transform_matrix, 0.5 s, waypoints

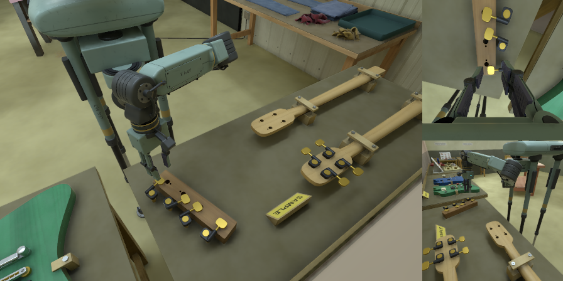R 585 -8 146, 10 1 -100, 40 -92 3, 38. Base. Camera 1001 -50 665, -62 30 -73, 45 89 -1
matrix: 0.913 0.397 0.095 0.585 0.397 -0.918 0.013 -0.008 0.093 0.026 -0.995 0.146; gripper: 0.038
base: 0.000 0.000 0.000

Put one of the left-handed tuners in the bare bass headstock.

matrix: 0.903 0.429 0.005 0.596 0.429 -0.903 0.004 -0.046 0.006 -0.002 -1.000 0.121
